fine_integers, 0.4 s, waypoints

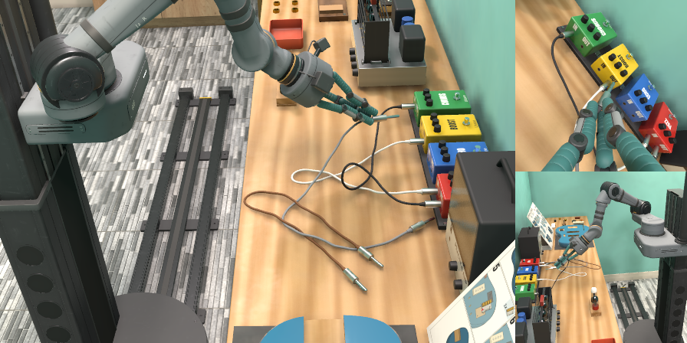R 631 69 111, 77 14 -62, 61 9 78, 9. Base. Camera 497 -1173 884, -7 80 -59, 100 4 -6
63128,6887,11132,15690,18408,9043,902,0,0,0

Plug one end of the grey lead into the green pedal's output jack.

65635,15902,8641,16571,17254,8537,0,-1,-17,-5
